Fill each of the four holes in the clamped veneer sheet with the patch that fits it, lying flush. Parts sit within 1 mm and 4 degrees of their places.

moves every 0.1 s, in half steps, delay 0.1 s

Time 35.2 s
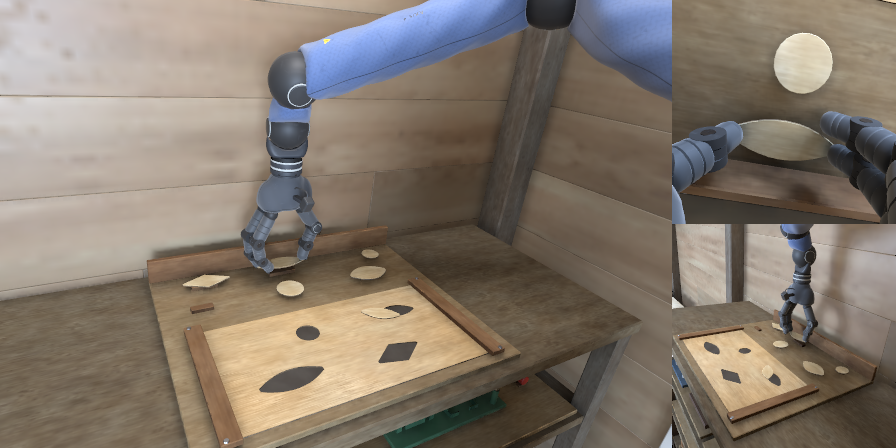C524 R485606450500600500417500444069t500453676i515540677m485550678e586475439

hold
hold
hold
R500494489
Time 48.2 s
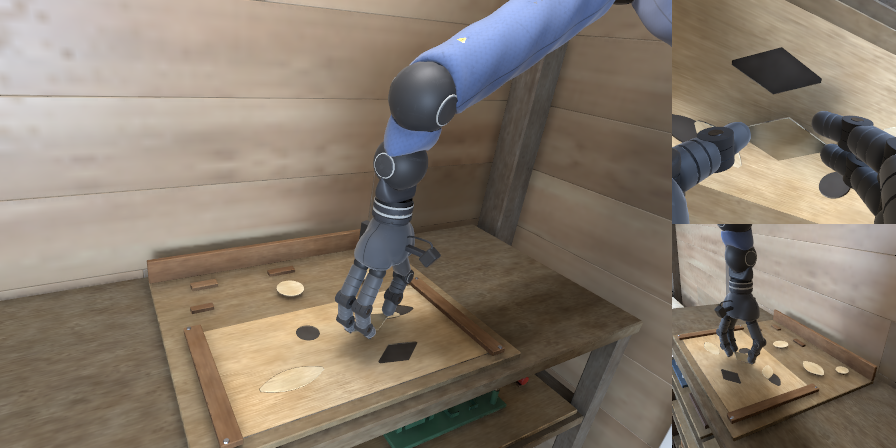C524 R530605402499600501432500426056t500460676i515532677m485544679e614464445

R509500493
hold
R501498498
hold
R501498496t500507499i500501500m500490499
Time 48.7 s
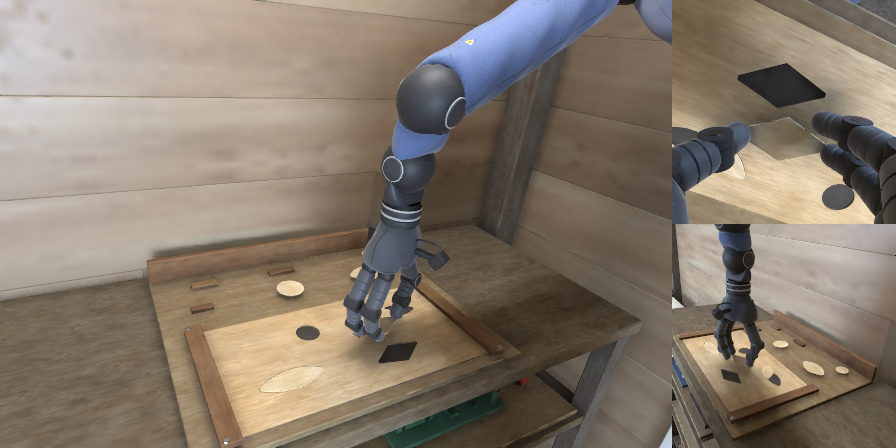C524 R532606402500600500432500426056t500460676i515532677m485544679e615464445

R503500493t500505499i500502500m500492499
R509502488t500504499i500503500
R520506480t500503500m500493499
R529512473500498500500t500502500i500503501m500494499
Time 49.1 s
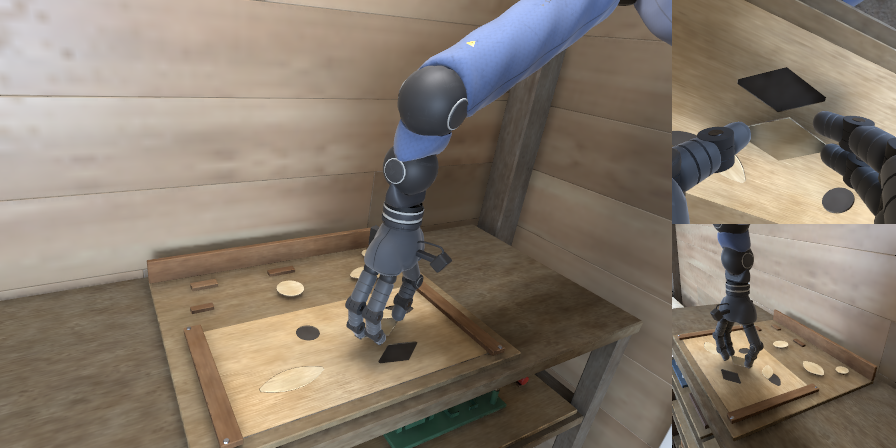C524 R533606401500600500432500426057t500460676i515535677m485544679e616465445

R530516471
R527520474m500495499e502512507
R518518481t500502499i500501500
R509512488m500496499
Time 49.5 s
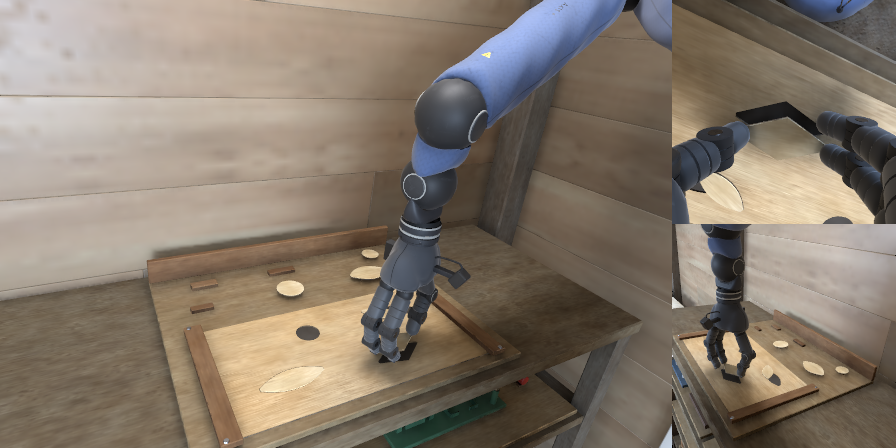C524 R540611395500600500433500426059t500459677i515537678m485543678e615467446

R502508494
R501506498t500502500i500501500
Rt500501500i500503500m500498500
R499500497t500497500i500506500m500501500
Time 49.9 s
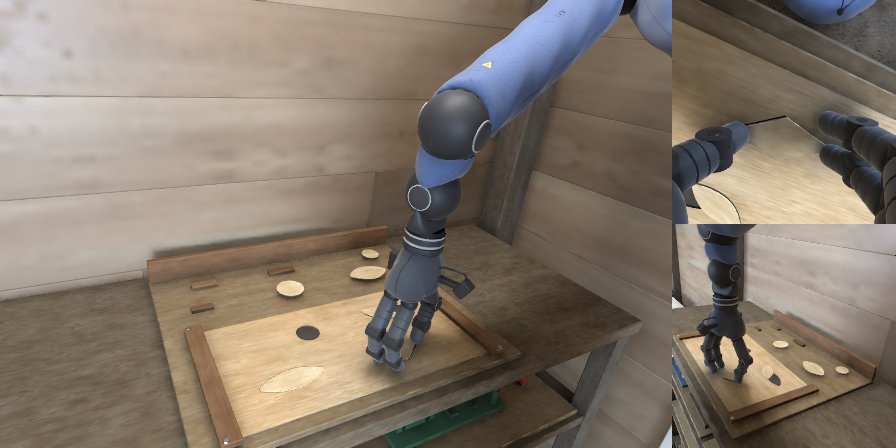C524 R540613395500600500433500426059t500458676i515537678m485543678e615468447

R499500497t500495500i500507500m500502500
Rt500494500i500507500m500503500
Rt500496500i500506500m500503500
Ri500505500m500503500
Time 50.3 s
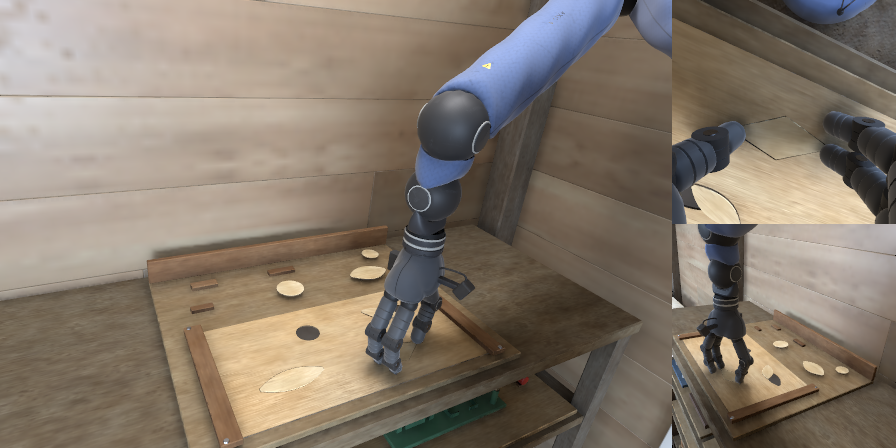C524 R540613395500600500433500426068t500454676i515544678m485544678e615468447

Rm500503500
hold
hold
R498490499500514500500t500505500i500493500m500496500
R498478506500528500500i500490500
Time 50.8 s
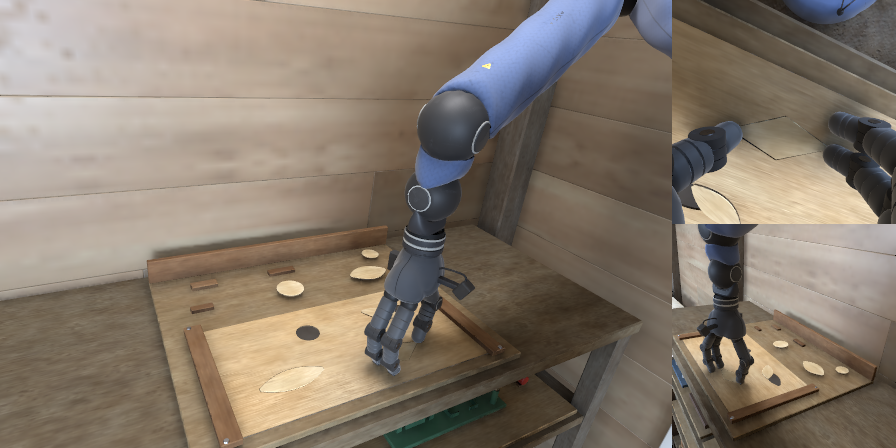C524 R540613395500600500432500427072t500453676i515547678m485546678e616468447

R493468523500538500500i500495500m500495500
R488462545500544500500t500505500i500495500m500495500e536484501
R483466568500548500500t500505500i500497500m500495500e540488502
R479472584500550500500m500495500
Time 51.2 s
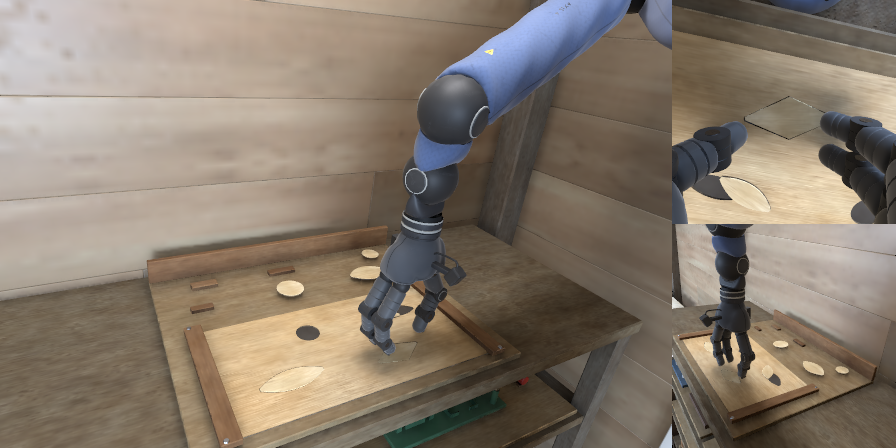C524 R538606402500600500413500450059t500459676i515539678m485541678e622465447

R481490578500546500500m500498500
R484502565503542499500m500498500
R490512539503532499500t500503500i500498500m500498500
R494512517502520501500t500500501i500500501m500499500e500514506
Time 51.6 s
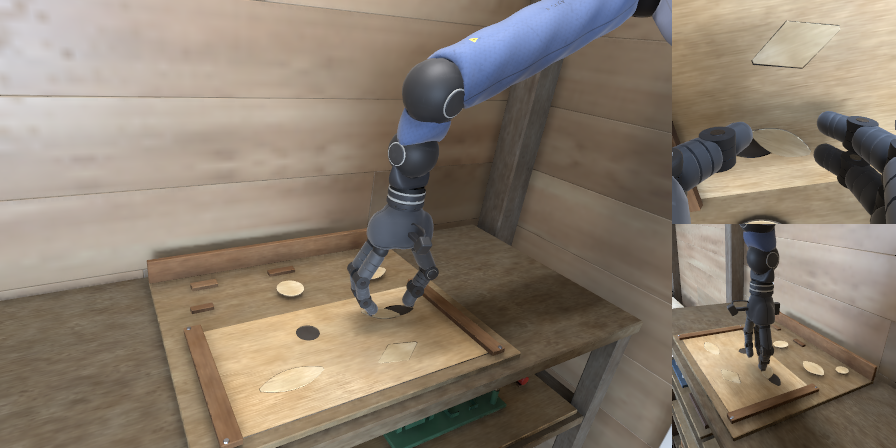C524 R535606419500600499401500483053t500462676i515537678m485537678e626469449

R499508504502510501500t500499500
Rt500499500
hold
Ri500500499
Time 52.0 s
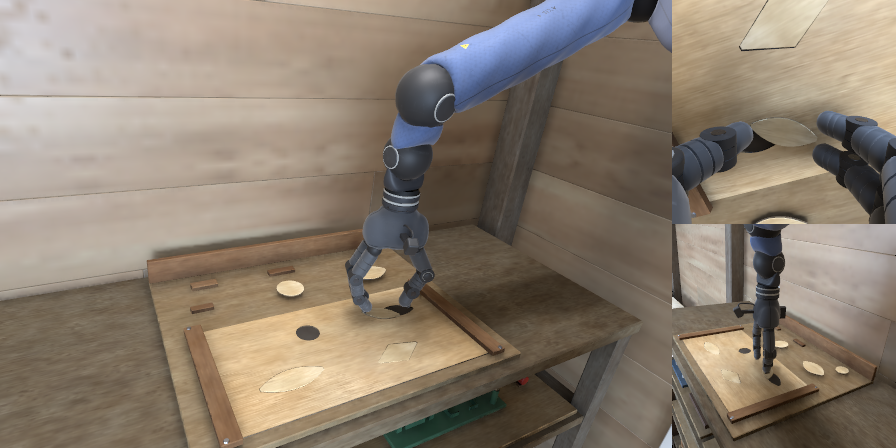C524 R534607420500600500401500488053t500462677i515537679m485537678e626469450

hold
R499502497
R496508499500498500500
R496516499
R496520499
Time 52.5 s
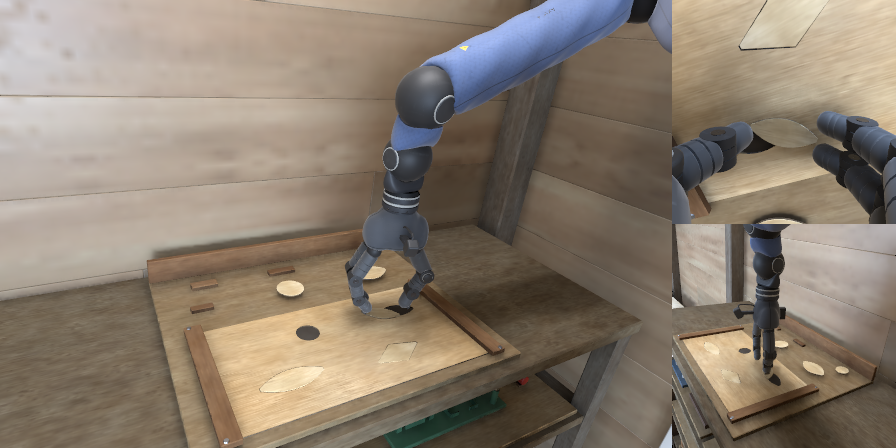C524 R534609420500600500401500487053t500462677i515537678m485537678e625471450

R496518499
R498510499
R499506497
R500504496
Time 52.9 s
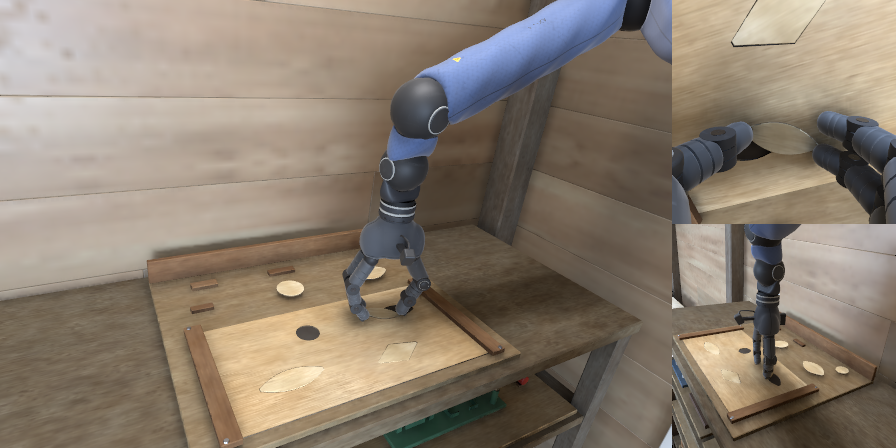C524 R534612420500600500401500487053t500462677i515537678m485537678e624473451

hold
hold
Rt500504500i500496500m500496500
Rt500505500m500495500
Rt500505500i500496500
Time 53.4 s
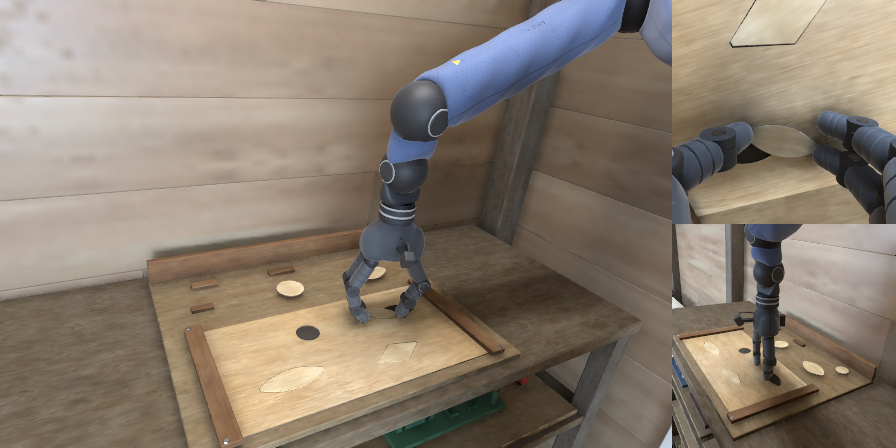C524 R534613420500600500401500487050t500463677i515536678m485535678e624474451

Rt500505500i500496500m500495500
Rt500501500i500496500m500501500
Rt500504499i500499500m500497499
Rt500507498i500497500m500494499
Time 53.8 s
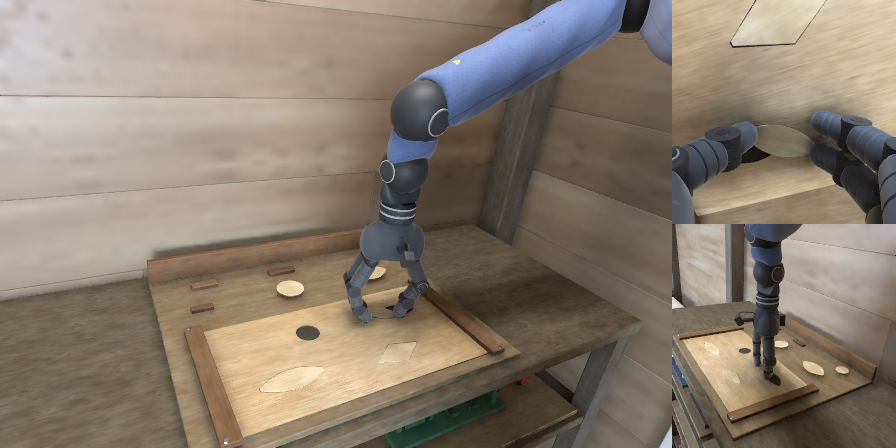C524 R534613420500600500401500487044t500466677i515531678m485534678e624473451

Rt500510497i500496499m500491498
hold
Rm500491498
hold
R499496497
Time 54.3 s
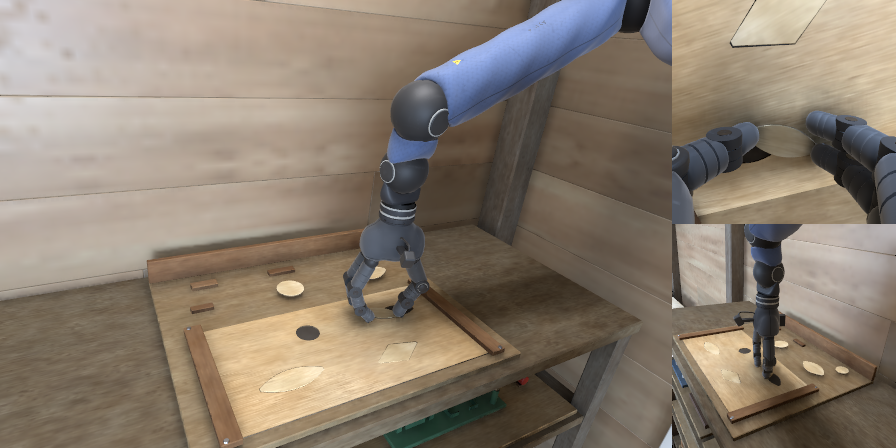C524 R534613420500600500401500487042t500467676i515527677m485535678e624473451

R499492497
R499486497
R501480498
R501476498e507486494
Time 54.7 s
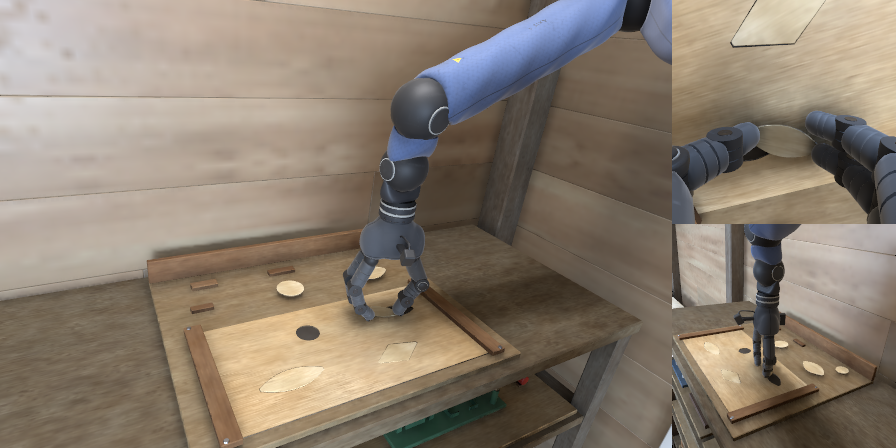C524 R534611420500600500401500487041t500468676i515527677m485536679e625472451

R499476497e507484494
R499482497
hold
hold
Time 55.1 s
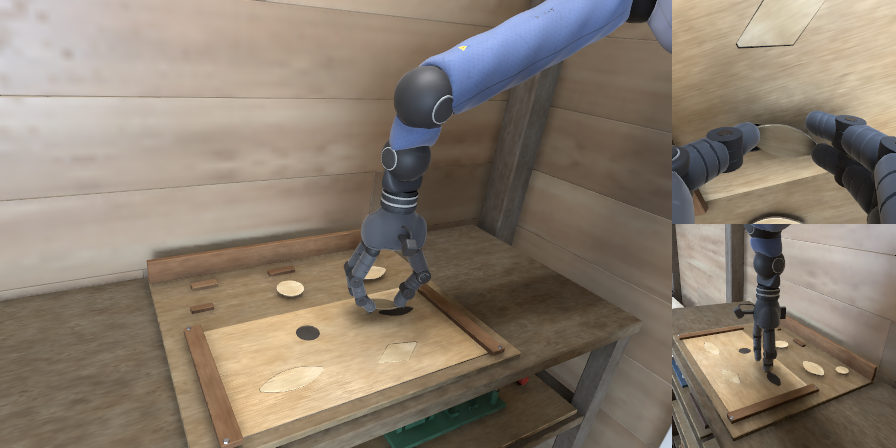C524 R534607420500600500401500487041t500468676i515527677m485536679e625469450

hold
R499492502500490500500
R501486509500480500500
R505484527500472500500
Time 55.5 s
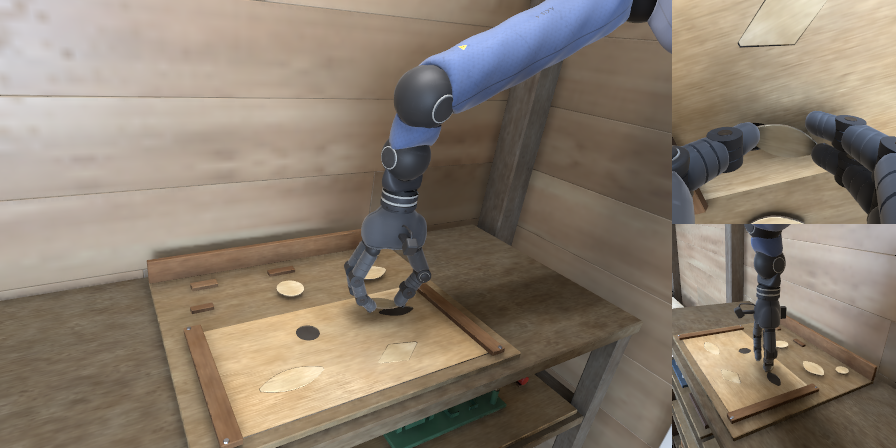C524 R534606421500600500402500482041t500468676i515527677m485536679e626469449

R509488546501468498500
R509494557501466498500e521496501
R508500554500468500500e519496501
R506502536502476501500
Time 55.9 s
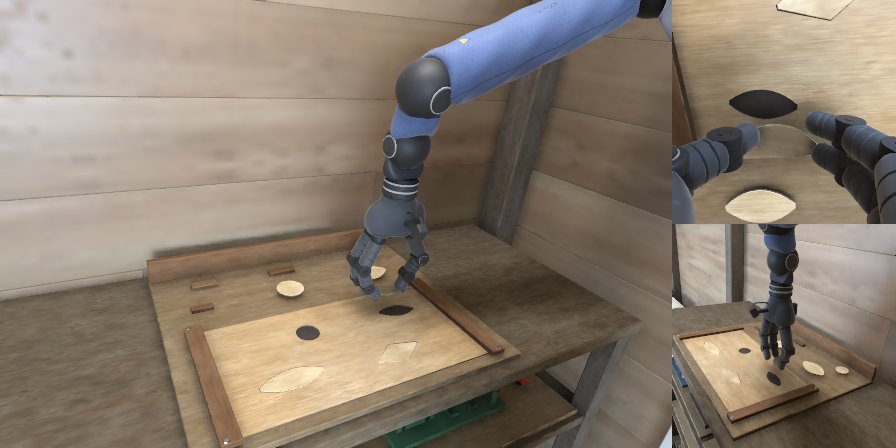C524 R536605431500600500409500459041t500468676i515527677m485536679e631467449

R503502520502484501500
R502502507
hold
R499498497503498499500
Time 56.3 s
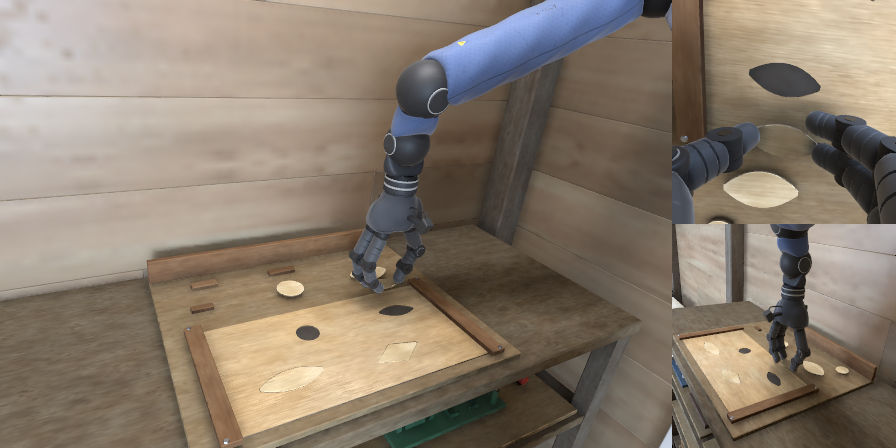C524 R536606436500600500413500450041t500468676i515527677m485536679e632467449

hold
R499496497500500500500
R500496496t500507498m500491498
R503498491t500506499i500502500m500492498
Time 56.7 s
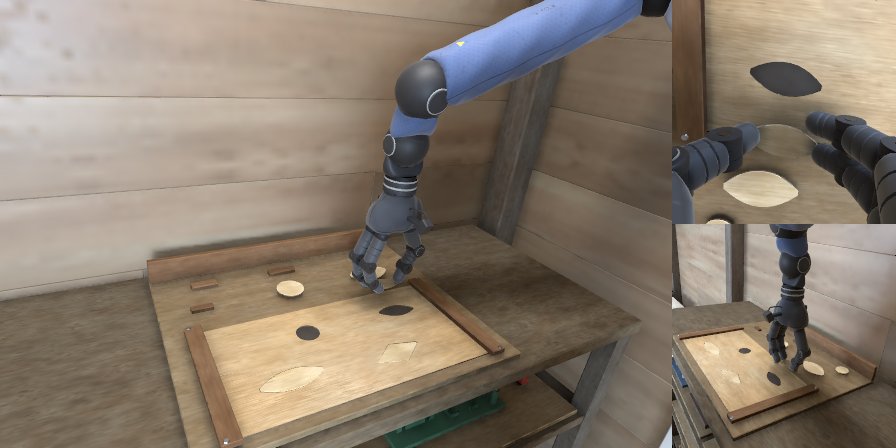C524 R536606436500600500413500450041t500468676i515527677m485536679e631467449

R507502481t500504499m500493498
R514506469i500503501m500494499
R520510458t500503500
R523514455t500502500i500502501e507508505
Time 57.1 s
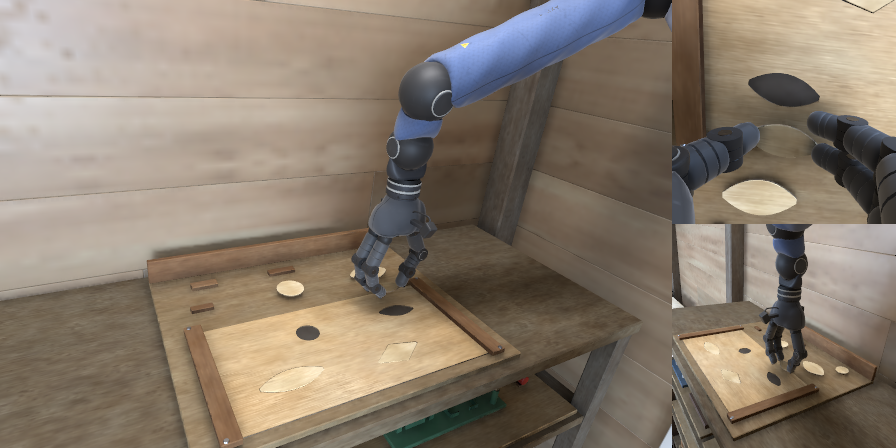C524 R538607431500600500413500450042t500468676i515529677m485536678e632468450

R522518459i500502500m500495499e504510506
R513516471e502514507
R506514483t500502499e500514506
R501510492498498499500e500510504
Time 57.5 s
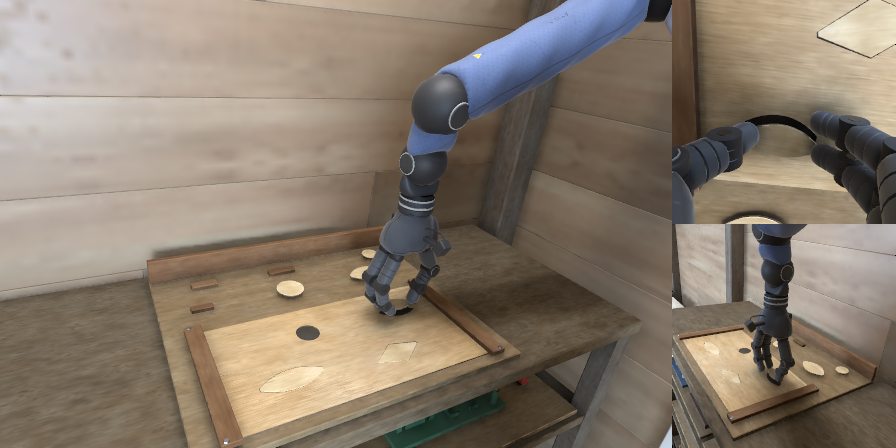C524 R542611424500600500413500450044t500467677i515531677m485535678e632469451

R500506496m500496499
R499502497500500500500t500500499i500502500m500498499
Rt500497500i500504501m500500499
Rt500495500i500505501m500502500
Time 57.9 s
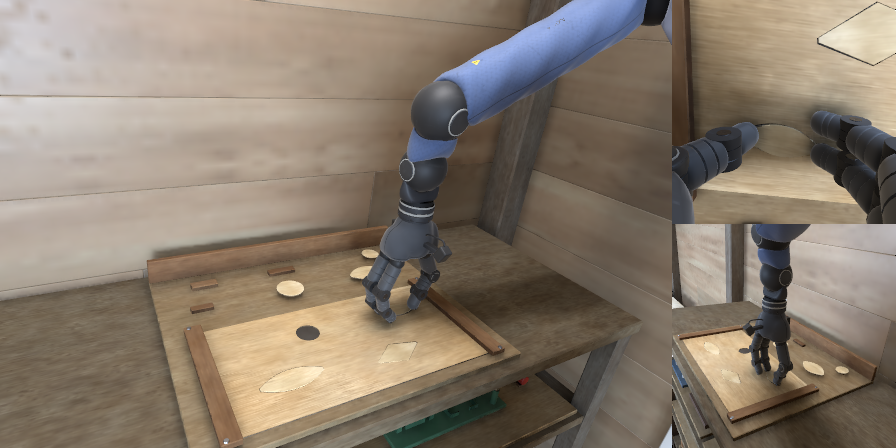C524 R542613424500600500414500449045t500466676i515532678m485535678e632470451

Rm500503500
Ri500503500
Ri500503500
hold
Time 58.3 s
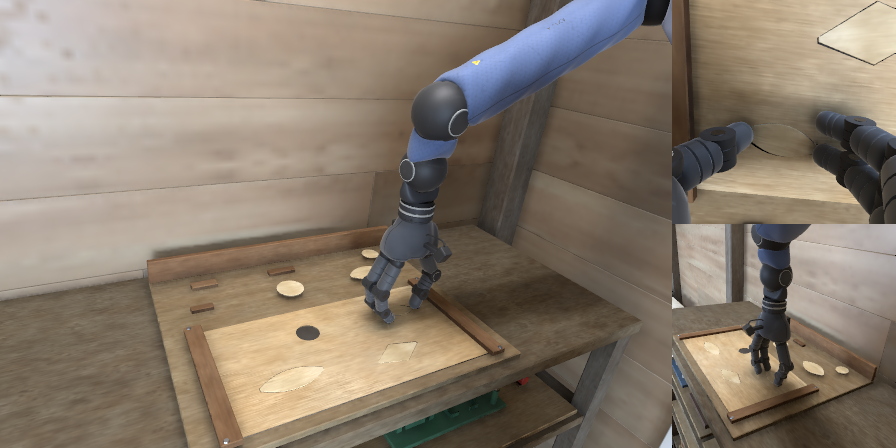C524 R542613424500600500414500449053t500462676i515537678m485537678e632470451

hold
R499492497
R499488497
R501486496500496500500
R502488494500490500500t500504500i500496500m500496500
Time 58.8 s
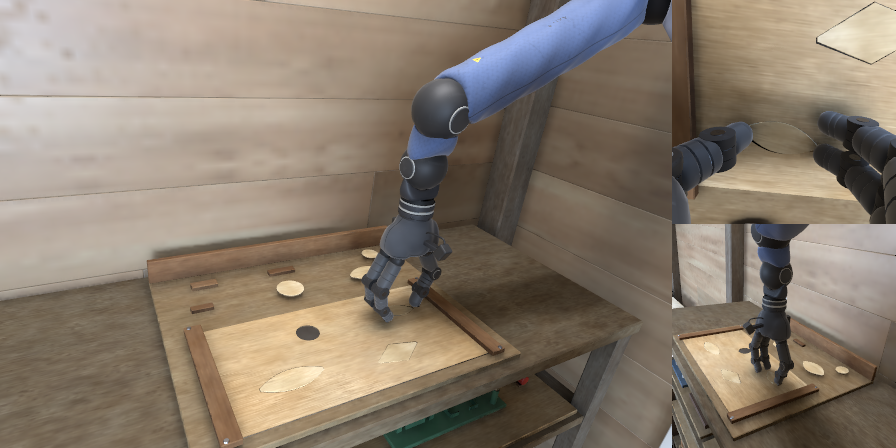C524 R542611424500600500414500448053t500462676i515538678m485537678e632469450

R505490487500486500500t500511500i500488500m500488500
R510492480500484500500t500511500i500488500
R513496477500484500500t500511500i500488500m500488500
R510500478500486500500t500501500i500499500m500499500
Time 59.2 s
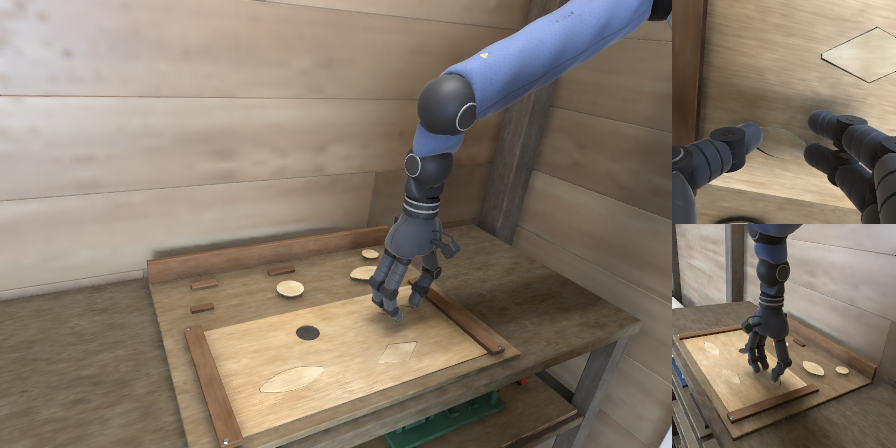C524 R544610421500600500421500439031t500473676i515526678m485526678e634468450

R506504485500488500500t500503499i500497499m500497499
R503506493500492500500t500503500i500496500m500497500
R501506496501496498500
R499506497t500503501i500496501m500496501
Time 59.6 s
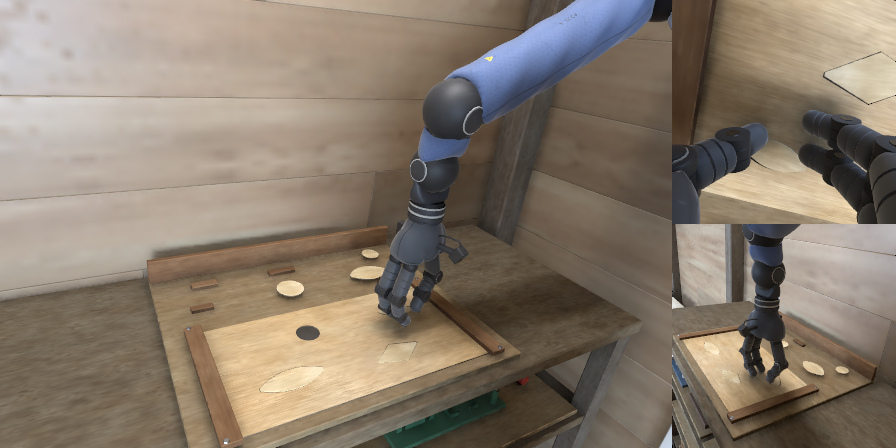C524 R545611419500600500425500434024t500476676i515522678m485522678e633469450

R499504497t500499500i500499500m500501500e497502501
R501502498t500504499i500496499m500497499e502500501
R500500500t500503500i500498500m500498500
R497500503t500504499i500497499m500497499
